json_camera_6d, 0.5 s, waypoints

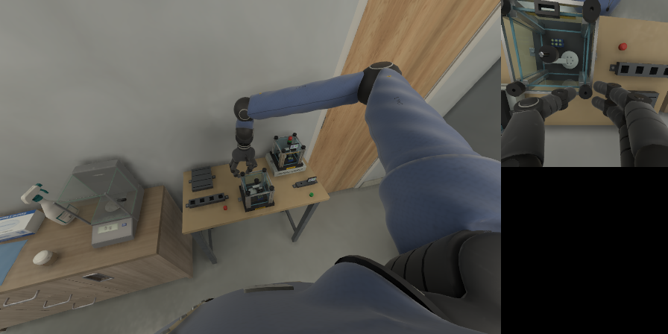R -40 26 899, -6 67 74, -97 14 -21, 28, tips 0 -26 176, 15 24 178, -15 24 178. Base. Head -14 48. Camera 858, 0 -67 -75
{"arm": {"position": [-0.040, 0.026, 0.899], "rotation": [0.244, 0.731, -0.637, -0.968, 0.143, -0.207], "gripper": 0.028, "thumb": [0.000, -0.026, 0.176], "index": [0.015, 0.024, 0.178], "middle": [-0.015, 0.024, 0.178]}, "base": [0.000, 0.000, 0.000], "head": [-0.250, 0.838]}

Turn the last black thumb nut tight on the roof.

{"arm": {"position": [-0.041, 0.026, 0.901], "rotation": [0.939, 0.256, -0.229, -0.343, 0.665, -0.663], "gripper": 0.028, "thumb": [0.000, -0.026, 0.176], "index": [0.015, 0.025, 0.178], "middle": [-0.015, 0.024, 0.178]}, "base": [0.000, 0.000, 0.000], "head": [-0.249, 0.838]}
